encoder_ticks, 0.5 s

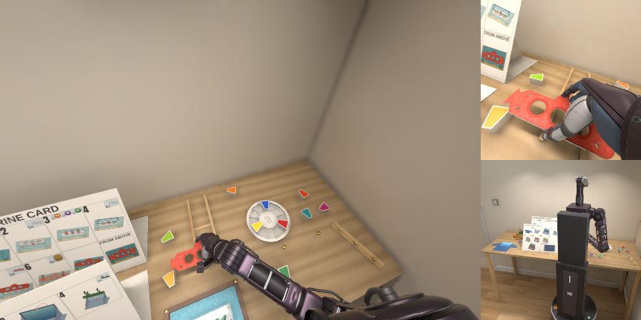R joints 1 15 -46 107 4 -51 53, 354 81 63, -7 50 -86, 99 13 0, 46, tips 13 1 105, 13 81 106, 5 38 52, -9 35 47, -18 35 43. Torso joints 801. Base. Camera 129 -18 724, 68 -14 -71, -21 -98 0
2054,2219,1523,3270,2097,1469,2651,46,13,1,105,13,81,106,5,38,52,-9,35,47,-18,35,43,801,0,0,2048

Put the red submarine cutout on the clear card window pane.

1840,2254,1488,3413,1923,1483,2685,31,13,19,105,13,62,107,5,38,53,-9,35,48,-18,35,44,801,0,0,2048
